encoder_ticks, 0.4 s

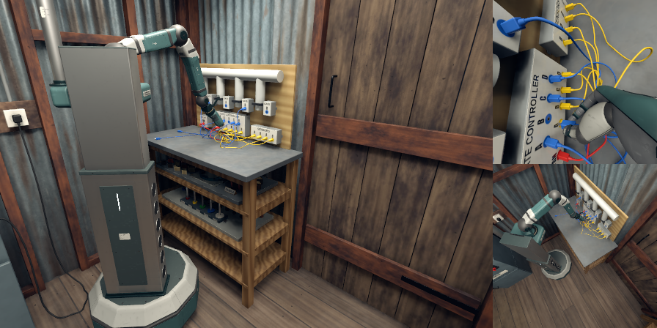R joints 43 65 98 -23 133, 537 -427 964, 91 -24 -35, -42 -41 -81, 1, tips 16 34 124, 16 56 126, 6 45 63. Torso joints 859. Base. Camera -1179 -460 1325, 93 -7 -35, -7 -100 1
2539,2791,3159,1786,3557,1,16,34,124,16,56,126,6,45,63,859,0,0,2048

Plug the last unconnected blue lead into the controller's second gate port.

2544,2810,3109,1817,3553,0,17,54,117,20,35,117,6,45,63,859,0,0,2048
